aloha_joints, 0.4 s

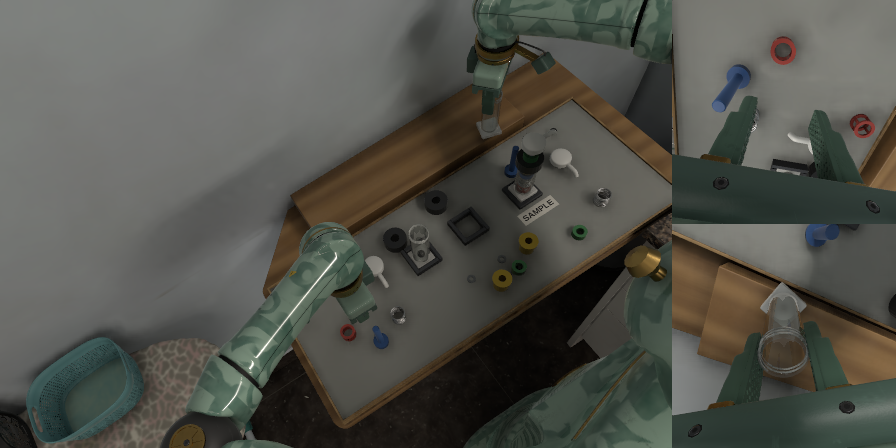R joints 98 23 -101 55 129 -101 26, 608 -212 159, -1 0 -100, -59 81 1, 34. L joints 94 48 -100 113 114 -96 4, 430 213 122, 1 0 -100, 100 -1 1, 46. Torso joints 379. Base. Camera 112 248 978, 48 -9 -87, -50 -84 -19
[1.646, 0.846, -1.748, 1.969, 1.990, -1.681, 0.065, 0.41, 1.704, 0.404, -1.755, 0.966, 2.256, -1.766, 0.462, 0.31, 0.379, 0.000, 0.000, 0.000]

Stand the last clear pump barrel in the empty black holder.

[1.505, 0.926, -1.762, 1.950, 1.824, -1.579, -0.048, 0.41, 1.750, 0.374, -1.796, 1.266, 2.233, -1.699, 0.598, 0.26, 0.379, 0.000, 0.000, 0.000]
